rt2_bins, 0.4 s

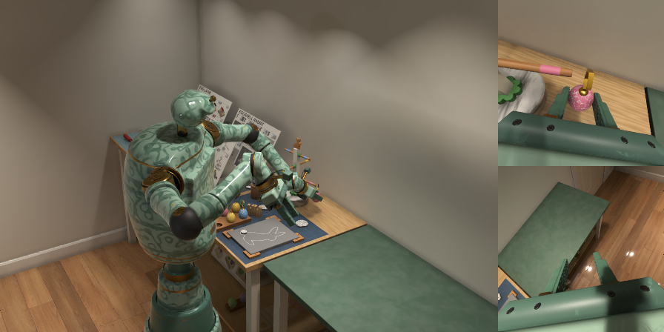R 486 -254 468, 61 -1 -80, -2 -100 -1, 46. L 476 606 85, 48 61 -63, 78 -62 -1, 42. Base. Camera 696 -1762 1368, -20 88 -43, 97 23 0

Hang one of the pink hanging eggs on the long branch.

0 128 128 128 128 128 128 149 130 131 127 129 127 124 163 128 128 128
